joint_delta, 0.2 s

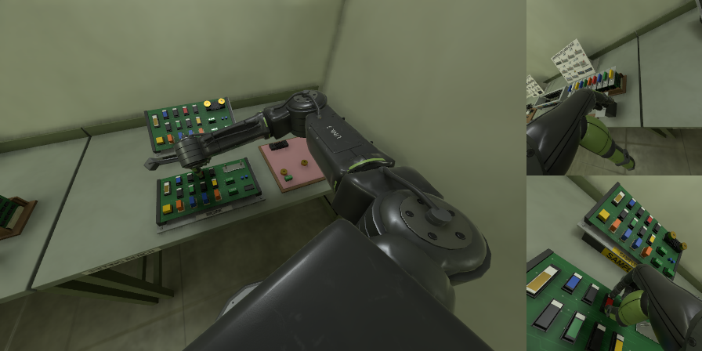R joints 85 29 -101 99 43 -78 97, 553 -105 44, 6 0 -100, 96 -28 6, 5, tips 14 32 124, 16 60 125, 7 44 74, -10 40 66, -21 39 60. L joints 66 74 -33 116 71 -98 43, 435 380 263, 0 -1 -100, -98 -20 0, 96, tips 15 12 123, 21 -106 124, 4 -106 125, -13 -107 122, -28 -104 102. Torso joints 375. Base. Head -36 51. Camera 80 -44 527, 51 -38 -77, -59 -80 0

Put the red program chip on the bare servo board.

R502501502503505495496499t502502500i500501501m500499500r500500500l500500500 L501499500499500499500500 B500500500
